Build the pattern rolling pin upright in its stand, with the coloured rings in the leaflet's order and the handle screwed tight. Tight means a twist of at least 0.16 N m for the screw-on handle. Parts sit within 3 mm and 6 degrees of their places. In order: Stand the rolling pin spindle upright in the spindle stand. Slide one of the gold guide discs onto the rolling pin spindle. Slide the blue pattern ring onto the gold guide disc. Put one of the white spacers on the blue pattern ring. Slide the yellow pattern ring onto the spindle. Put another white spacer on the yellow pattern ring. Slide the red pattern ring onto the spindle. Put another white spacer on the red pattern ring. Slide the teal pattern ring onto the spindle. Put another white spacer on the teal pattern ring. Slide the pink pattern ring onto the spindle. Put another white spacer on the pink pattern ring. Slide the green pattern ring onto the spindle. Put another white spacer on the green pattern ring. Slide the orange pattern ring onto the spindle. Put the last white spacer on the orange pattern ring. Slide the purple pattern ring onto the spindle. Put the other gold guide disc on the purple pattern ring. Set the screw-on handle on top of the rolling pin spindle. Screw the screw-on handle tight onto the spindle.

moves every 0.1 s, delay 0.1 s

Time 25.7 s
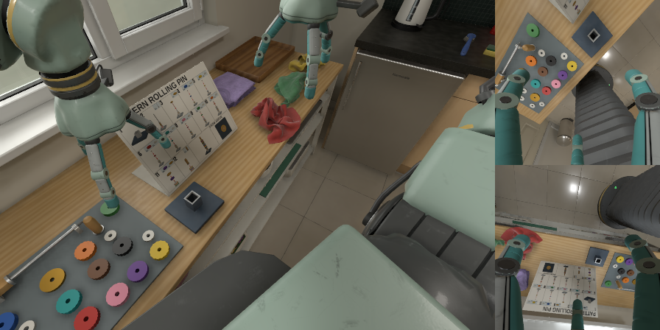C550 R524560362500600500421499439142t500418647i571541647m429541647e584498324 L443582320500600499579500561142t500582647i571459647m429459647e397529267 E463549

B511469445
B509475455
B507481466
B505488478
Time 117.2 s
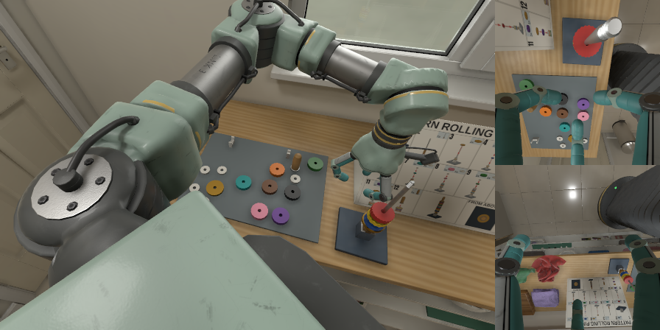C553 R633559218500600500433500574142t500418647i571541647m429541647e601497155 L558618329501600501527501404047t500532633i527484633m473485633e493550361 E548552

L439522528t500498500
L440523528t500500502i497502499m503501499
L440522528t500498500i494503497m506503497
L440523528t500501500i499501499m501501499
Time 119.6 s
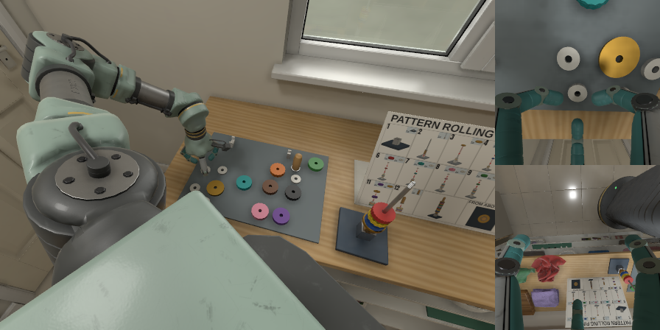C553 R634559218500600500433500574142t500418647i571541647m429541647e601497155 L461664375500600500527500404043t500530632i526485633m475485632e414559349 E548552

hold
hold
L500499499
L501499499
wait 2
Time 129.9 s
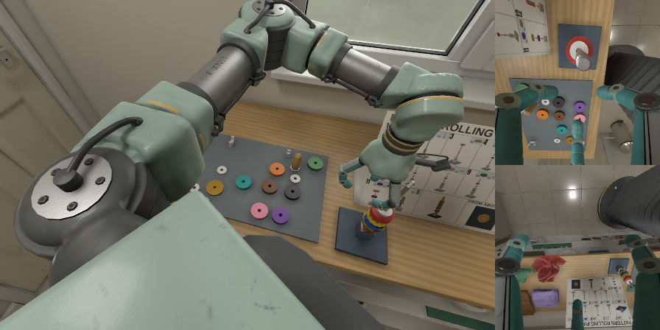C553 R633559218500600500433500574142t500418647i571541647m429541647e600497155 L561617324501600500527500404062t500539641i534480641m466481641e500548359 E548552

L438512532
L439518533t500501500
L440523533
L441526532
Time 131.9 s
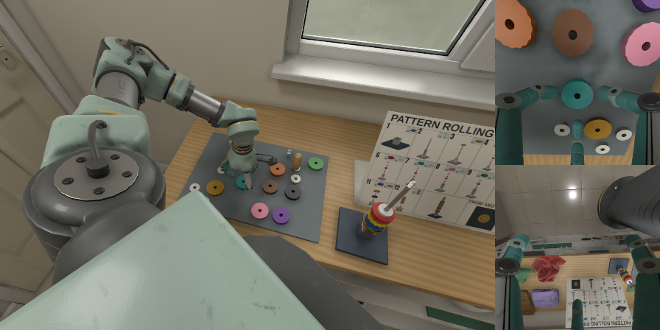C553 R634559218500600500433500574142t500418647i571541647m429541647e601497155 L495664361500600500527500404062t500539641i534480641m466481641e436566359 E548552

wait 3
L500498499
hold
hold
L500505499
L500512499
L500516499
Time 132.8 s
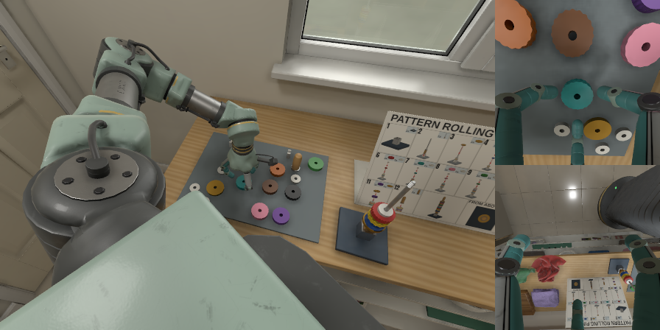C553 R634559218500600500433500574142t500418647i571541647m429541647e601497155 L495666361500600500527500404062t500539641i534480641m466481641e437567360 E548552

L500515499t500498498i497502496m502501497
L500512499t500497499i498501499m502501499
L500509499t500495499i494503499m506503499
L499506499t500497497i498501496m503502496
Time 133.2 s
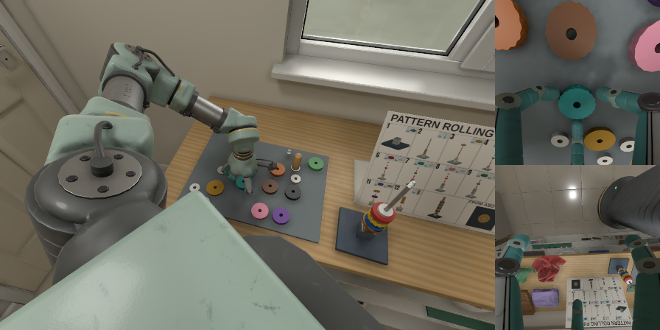C553 R634559218500600500433500574142t500418647i571541647m429541647e601497155 L496670361500600500527500404056t500536639i531482639m469482639e439569360 E548552

L499504499t500498498i499501499m501501499
L499502499t500499501i497502499m503502499
Lt500497501i494504499m506503499
Lt500495499i492504496m508504496
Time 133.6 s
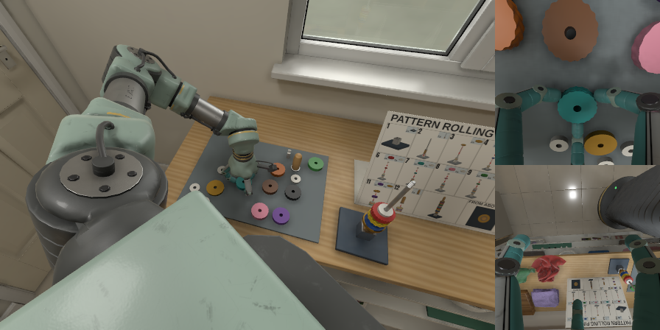C553 R634559218500600500433500574142t500418647i571541647m429541647e601497155 L496671361500600500527500404050t500534638i528484638m472484637e439570360 E548552

hold
Lt500495497
hold
hold
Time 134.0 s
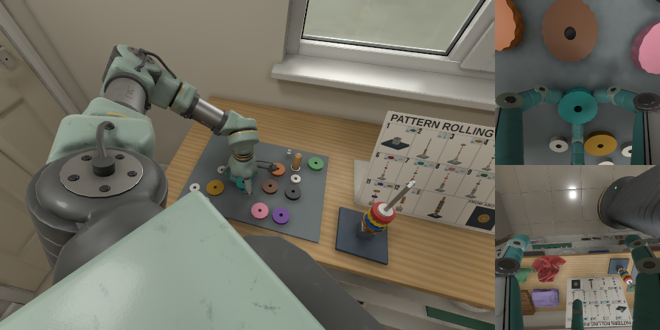C553 R634559218500600500433500574142t500418647i571541647m429541647e601497155 L495672361500600500527500404048t500533637i528485636m473485636e439570360 E548552

hold
hold
L500493499
L500485499
L504473498
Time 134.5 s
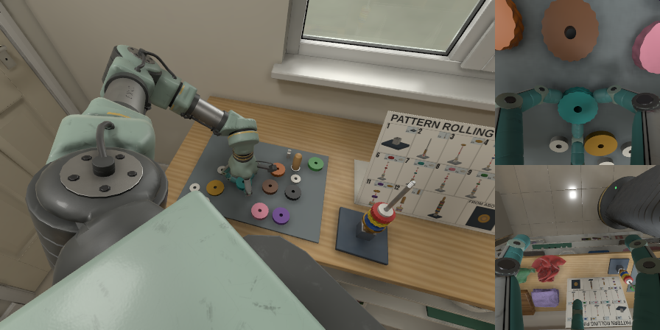C553 R634559218500600500433500574142t500418647i571541647m429541647e601497155 L495671361500600500527500404048t500533637i528484636m473484636e439569360 E548552

L509463495
L520455488
L531452482
L540450478e527484510
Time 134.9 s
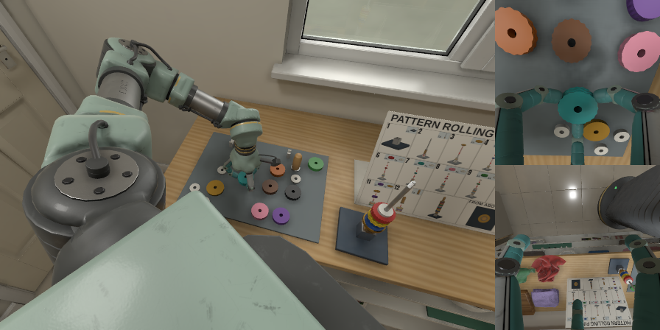C553 R634559218500600500433500574142t500418647i571541647m429541647e601497155 L499660359500600500527500404048t500533637i528484636m473484636e439565360 E548552

L544450476e534484511
L545450475500500500500e538481511
L545450475e543483509
L544450475e544480508
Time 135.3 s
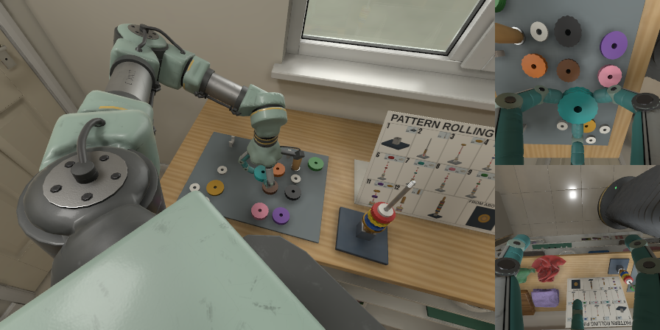C553 R634559218500600500433500574142t500418647i571541647m429541647e601497155 L514643351500600500527500404048t500533637i528484636m473484636e450559364 E548552

L544449475e546479506
L544449475
L544449476
L545450476
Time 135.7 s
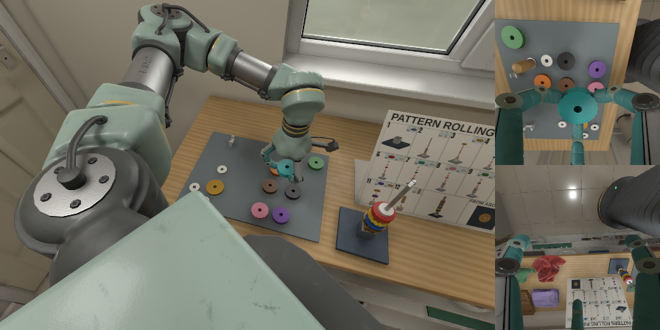C553 R634558218500600500433500574142t500418647i571541647m429541647e601497155 L527628344500600500527500404048t500533637i528484636m473484636e461553365 E548552

L545450475500500500500
L546451474
L547453474
L548457473
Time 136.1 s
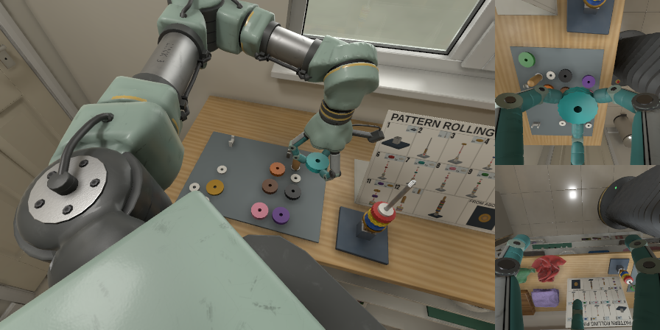C553 R634558218500600500433500574142t500418647i571541647m429541647e600497155 L542612337500600500527500404048t500533637i528484636m473484636e478544365 E548552

L549461473
L549467473
L548473474
L547481474
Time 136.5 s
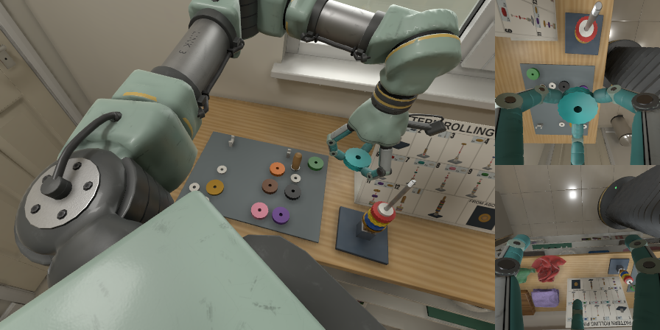C553 R633558218500600500433500574142t500418647i571541647m429541647e600497155 L559599328500600500527500404048t500533637i528484636m473484636e495536359 E548552

L544487475
L536493480
L525496486
L513498492
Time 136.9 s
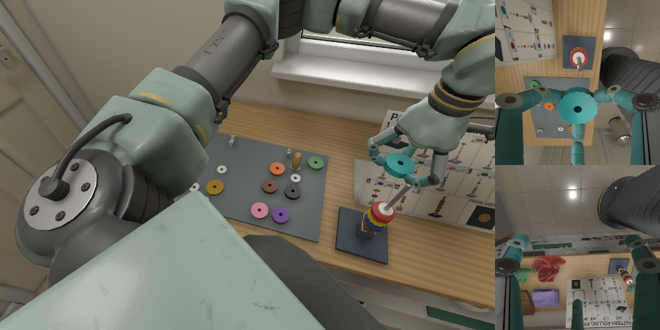C553 R633558218500600500433500574142t500418647i571541647m429541647e600497155 L575594320500600500527500404048t500533637i528484636m473484636e512533350 E548552

hold
hold
hold
hold
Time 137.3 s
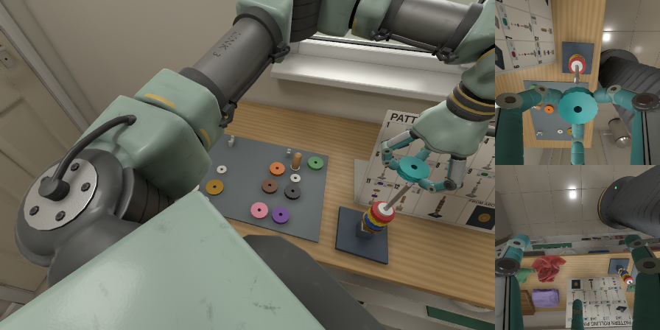C553 R633558218500600500433500574142t500418647i571541647m429541647e600497155 L577594318500600500527500404048t500533637i528484636m473484636e514533349 E548552

hold
hold
hold
L497499501
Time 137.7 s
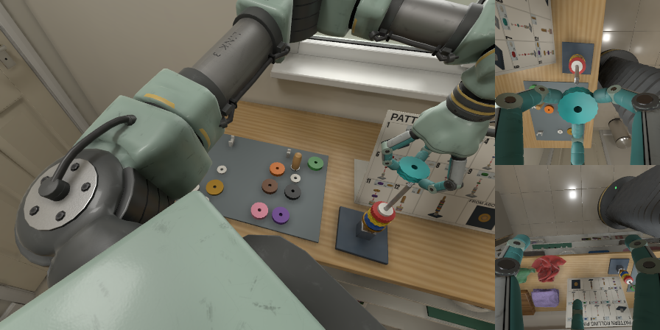C553 R633558218500600500433500574142t500418647i571541647m429541647e600497155 L577594318500600500527500404048t500533637i528484636m473484636e514533350 E548552

hold
hold
hold
hold
L503502499
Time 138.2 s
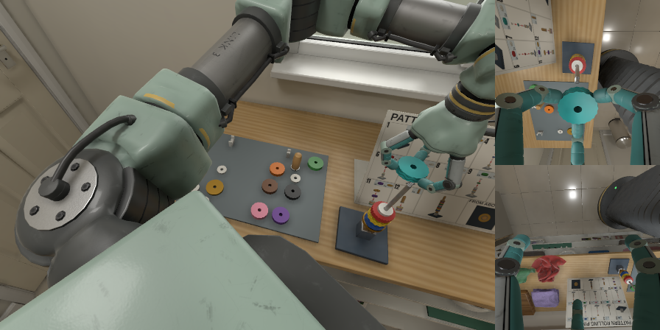C553 R633558218500600500433500574142t500418647i571541647m429541647e600497155 L577594318500600500527500404048t500533637i528484636m473484636e514533350 E548552

L508506498
L512511497
L514514497
L510516497
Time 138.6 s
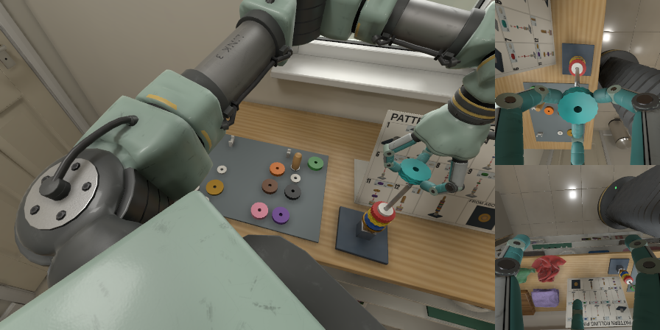C553 R633558218500600500433500574142t500418647i571541647m429541647e600497155 L580597318500600500527500404048t500533637i528484636m473484636e517535348 E548552

L505517498
L500518499
L499519500
L498525500
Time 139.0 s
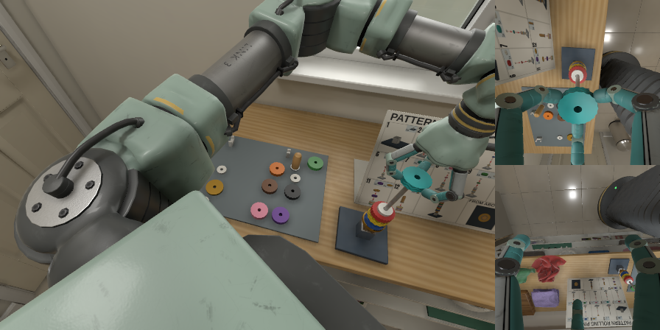C553 R633558218500600500433500574142t500418647i571541647m429541647e600497155 L582603317500600500527500404048t500533637i528484636m473484636e519539348 E548552

L498532500i495503498m505504498
L498540500
L498544500e504533500
L498539500e503530500
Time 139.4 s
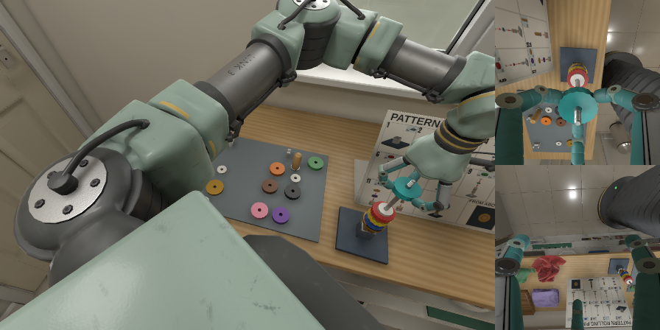C553 R633558218500600500433500574142t500418647i571541647m429541647e600497155 L583614317500600500527500404048t500533637i528485636m472485636e520547348 E548552

L498529500t500495497i496502498m504502498e502523499
L498516500t500499500i499501500m501501500e503515498
Lt500501501i501500501m499500501
Lt500503503i502499503m498499503
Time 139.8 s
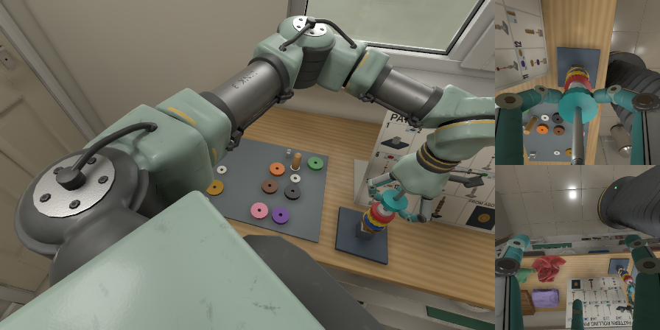C553 R633559218500600500433500574142t500418647i571541647m429541647e600497155 L582624317500600500527500404049t500533637i528484636m472484636e520553348 E548552

Lt500503503i502499503m498499503
hold
Lt500502501
Li501499500m499499500
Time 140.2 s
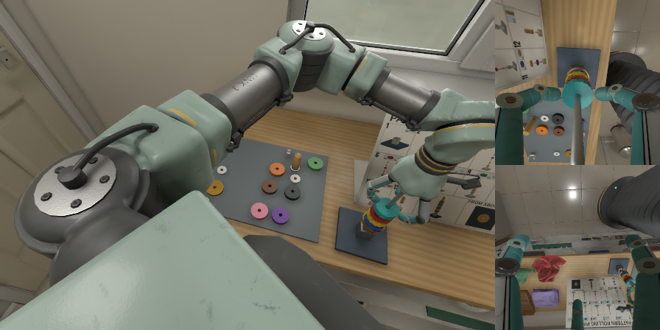C553 R633559218500600500433500574142t500418647i571541647m429541647e600497155 L582625317500600500527500404055t500536640i530483639m469483639e520554348 E548552

hold
Li502499500m499498500
Lt500500499i501499500m499499500
Li501499500m499499500
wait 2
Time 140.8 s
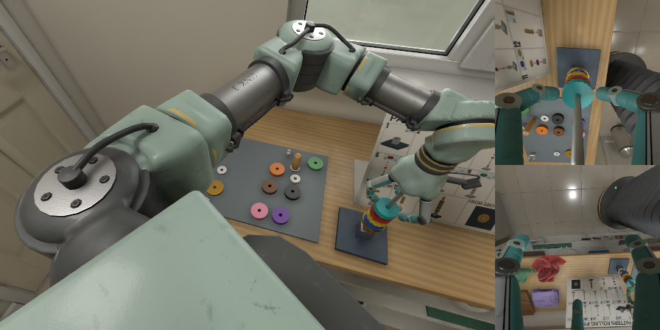C553 R633559218500600500433500574142t500418647i571541647m429541647e600497155 L582625317500600500527500404058t500537639i532482639m468482639e520554348 E548552

L493496501
L486492503
L473485507
L461479511t500498498i497502495m503502495
L449477516t500495494i496502494m504502494
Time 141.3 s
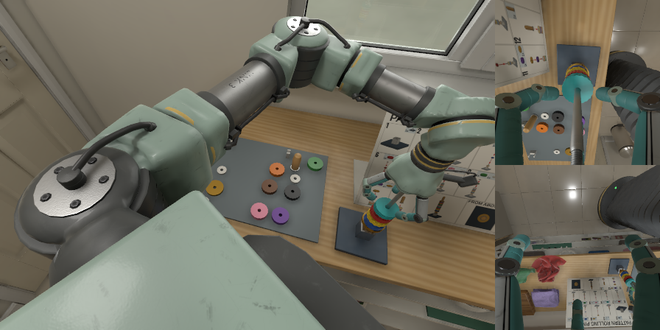C553 R633559218500600500433500574142t500418647i571541647m429541647e600497155 L577622319500600500527500404058t500537639i532481639m468482639e514551352 E548552

L441479520i496502494m504502494
L438488526i496502497m504502497
L437498530
L438506533
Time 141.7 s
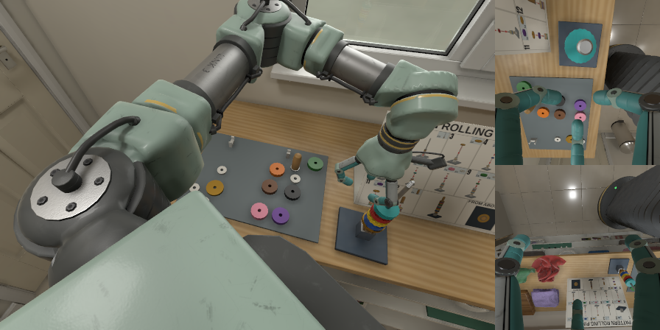C553 R633559218500600500433500574142t500418647i571541647m429541647e600497155 L562616324501600500527500404048t500532633i527484633m473484633e501548359 E548552

L439511534t500498500
L440514535t500501501i498501499m502501499
L440516535t500498500i495503498m505503498
L440518534t500501500i499501500m501501500
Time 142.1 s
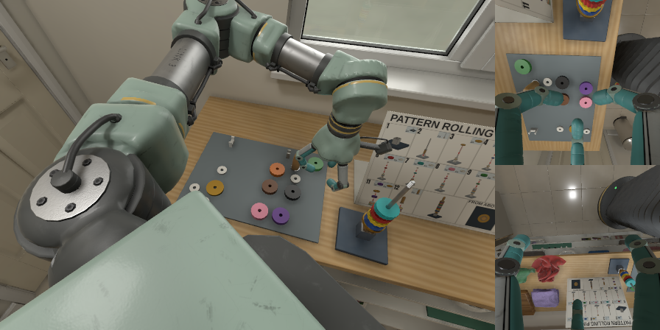C553 R633559218500600500433500574142t500418647i571541647m429541647e601497155 L540620337501600500527500404044t500532634i525485632m475486632e473549365 E548552

L441520533t500497498i497502499m503502499
L442523533t500498499i503499501m497498501
L443525533
L443527533i503498501
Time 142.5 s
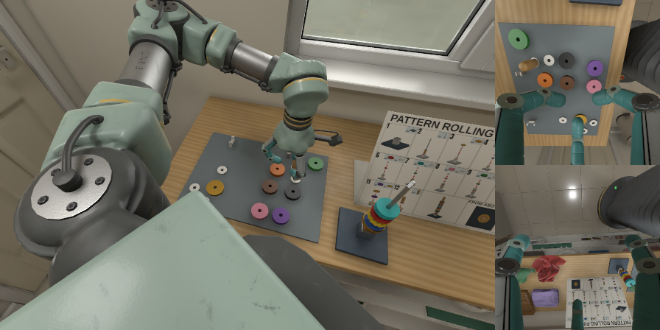C553 R634559218500600500433500574142t500418647i571541647m429541647e601497155 L521627348501600500527500404040t500530632i524487632m476486632e451552364 E548552

L444529532
L445531532
L446533531
L447534530
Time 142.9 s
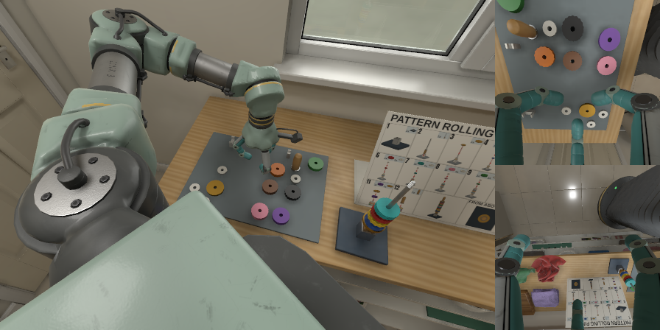C553 R634559218500600500433500574142t500418647i571541647m429541647e601497155 L503637359500600500527500404043t500529632i526485632m474485632e434556360 E548552

L448536529
L451538528
L454539526
L462538522
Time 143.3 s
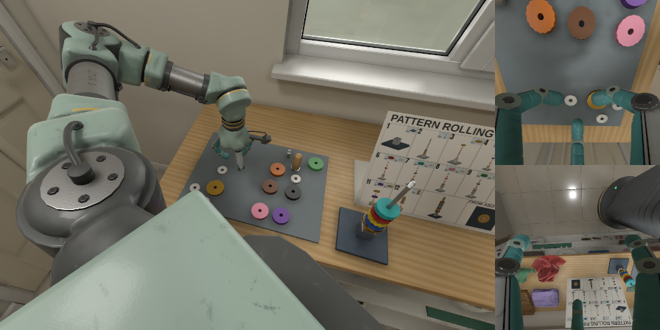C553 R634559218500600500433500574142t500418647i571541647m429541647e601497155 L486650368500600500527500404043t500529632i526485632m474485632e424558355 E548552

L470536516
L480530510
L489523505
L495513502
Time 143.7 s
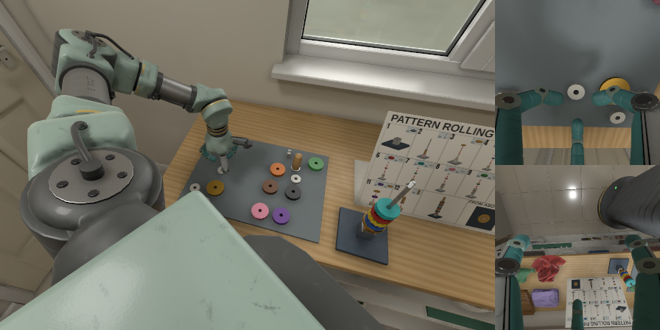C553 R634559218500600500433500574142t500418647i571541647m429541647e601497155 L476662374500600500527500404043t500529632i526485632m474485632e423561354 E548552

hold
hold
hold
hold
hold
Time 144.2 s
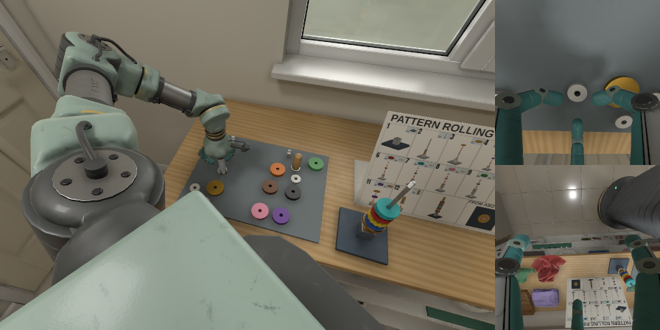C553 R634559218500600500433500574142t500418647i571541647m429541647e601497155 L476664374500600500527500404043t500529632i526485632m474485632e424562354 E548552

L501498499
hold
hold
L501507498
L502515498t500499500
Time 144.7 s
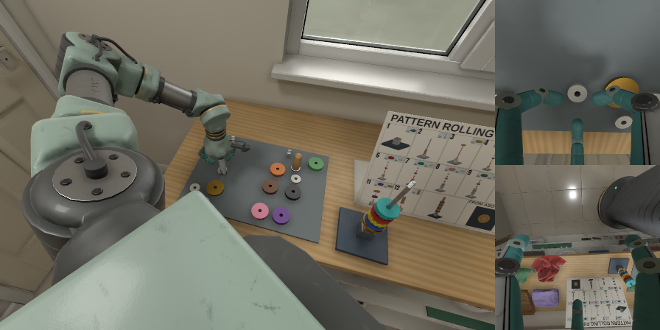C553 R634559218500600500433500574142t500418647i571541647m429541647e601497155 L476665374500600500527500404043t500529632i526485632m474485632e424562355 E548552

L501520498t500497499i497502499m503502499
L500520499t500497500i497502500m503502500
L500516499i498501499m502501499
L499512499t500496499i496502498m504502498
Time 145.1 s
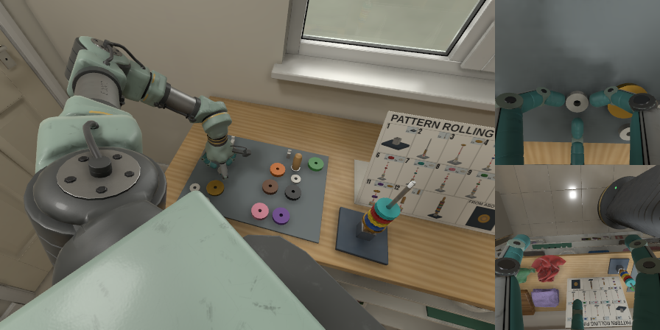C553 R634559218500600500433500574142t500418647i571541647m429541647e601497155 L476671374500600500527500404038t500526632i523487632m477486632e427565356 E548552

Lt500501500i499500500m501501500
Lt500499499i497502499m503502499
Lt500501501i500500501m500500501
L500499499t500497501i498501501m502501501
Lt500496501i497502502m503502502
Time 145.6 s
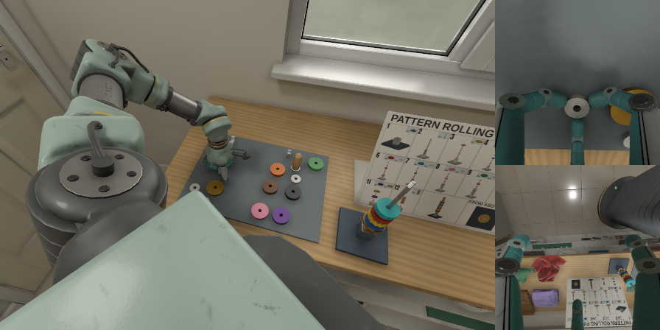C553 R634559218500600500433500574142t500418647i571541647m429541647e601497155 L476673374500600500527500404034t500526632i521488631m479488631e428566356 E548552

Lt500495500i497502501m503502501
Lt500501500i499501500m500500501
Lt500499499i498501498m502501498
Lt500497497i495503496m505503496
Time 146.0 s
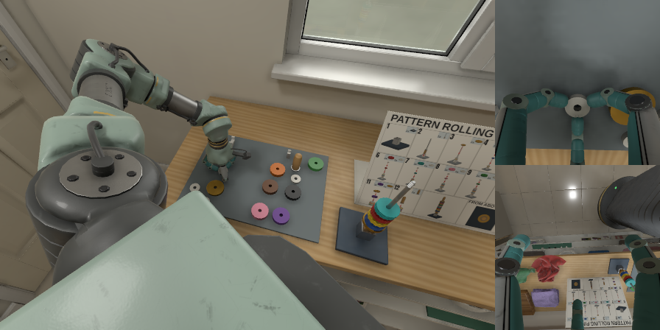C553 R634559218500600500433500574142t500418647i571541647m429541647e601497155 L477673374500600500527500404030t500524633i520489633m480489633e428566356 E548552

Lt500495497i493504496m507504496
hold
hold
L499492499
L500485498
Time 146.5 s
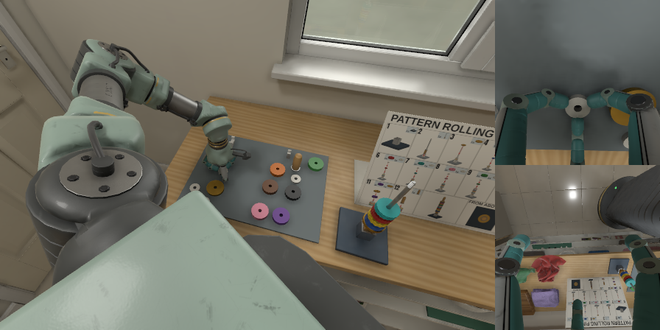C553 R634559218500600500433500574142t500418647i571541647m429541647e601497155 L476673374500600500527500404028t500523632i519489632m481489631e428566356 E548552

L504474497
L511466493
L523460487
L534458480e509488506
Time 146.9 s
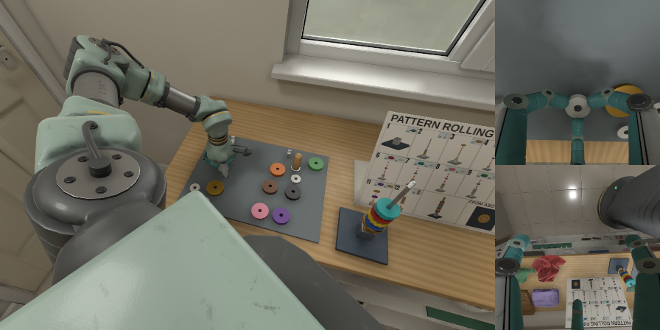C553 R634559218500600500433500574142t500418647i571541647m429541647e601497155 L478665373500600500527500404028t500523632i519489632m481489631e425562355 E548552

L543458475
L548459473
L549459472
L549459471
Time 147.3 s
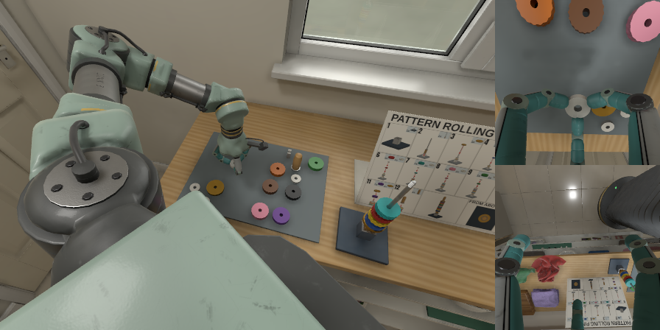C553 R634558218500600500433500574142t500418647i571541647m429541647e601497155 L492652365500600500527500404028t500523632i519489632m481489631e432559359 E548552

L549459471
L549460471
L549460471
L549460472
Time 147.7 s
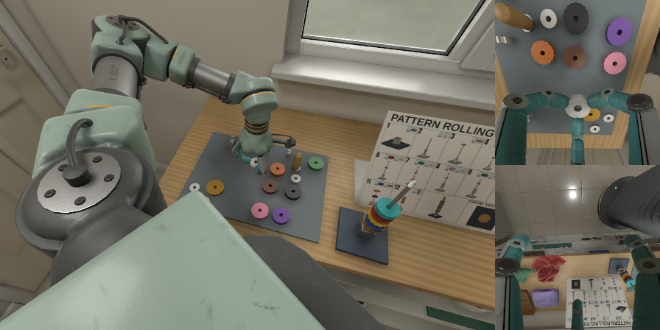C553 R634558218500600500433500574142t500418647i571541647m429541647e601497155 L509639356500600500527500404028t500523632i519489632m481489631e444556363 E548552

L549459472
L549459472
L549459471e558478503
L549459471e559477500
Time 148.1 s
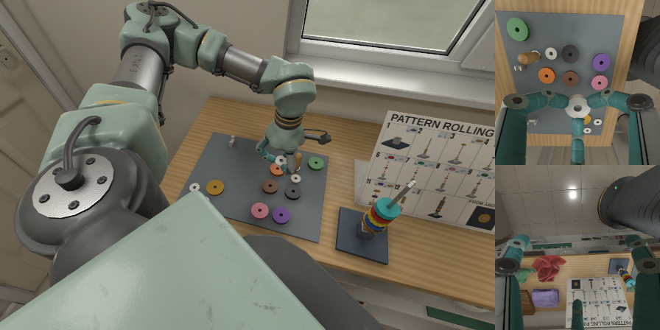C553 R634558218500600500433500574142t500418647i571541647m429541647e601497155 L525625347500600500527500404028t500523632i519489632m481489631e461550365 E548552

L549460471
L549460472
L550461471
L550463471
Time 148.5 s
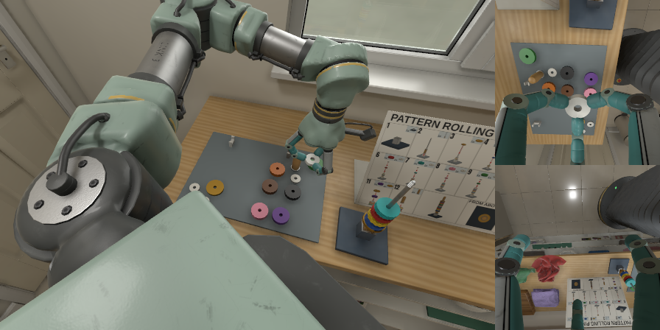C553 R634559218500600500433500574142t500418647i571541647m429541647e601497155 L542613338500600500527500404028t500523632i519489632m481489631e479543364 E548552

L551466470500500500500
L551471470
L550476471
L548481472
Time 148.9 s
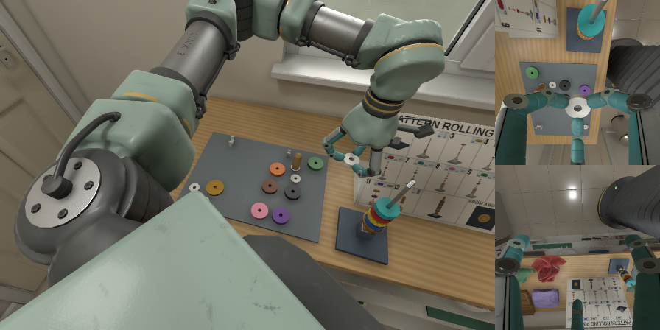C553 R633559218500600500433500574142t500418647i571541647m429541647e600497155 L559602329500600500527500404028t500523632i519489632m481489631e498536358 E548552

L545486474
L542490475
L534494480i495504497m505504497
L524497486
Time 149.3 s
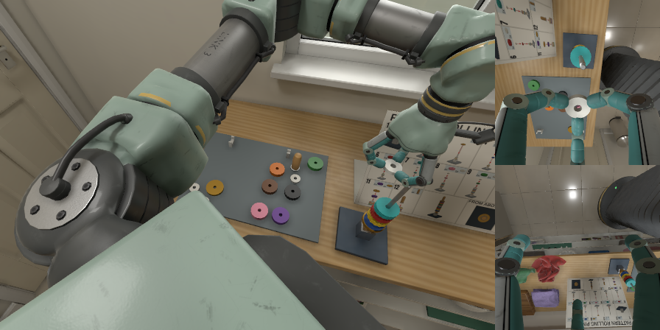C553 R633559218500600500433500574142t500418647i571541647m429541647e600497155 L573598321499600500527500404028t500523632i519489632m481489631e510534352 E548552

L512499492
L504499497
hold
hold
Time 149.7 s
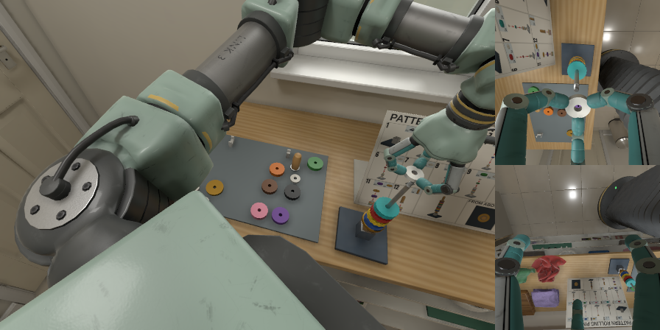C553 R633559218500600500433500574142t500418647i571541647m429541647e600497155 L579598318500600500527500404028t500523632i519490632m481490631e516534349 E548552

hold
hold
hold
hold
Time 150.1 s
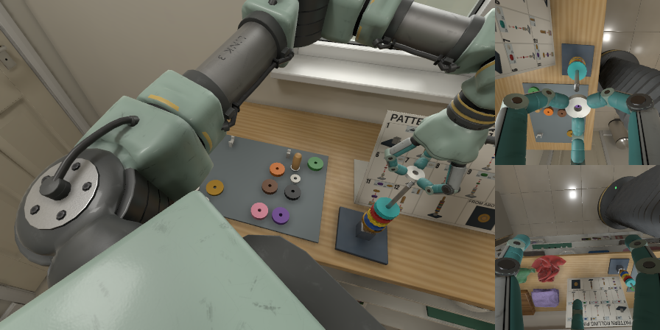C553 R633559218500600500433500574142t500418647i571541647m429541647e600497155 L579598318500600500527500404028t500523632i519490632m481490631e516534349 E548552

L497500501
hold
hold
hold
hold
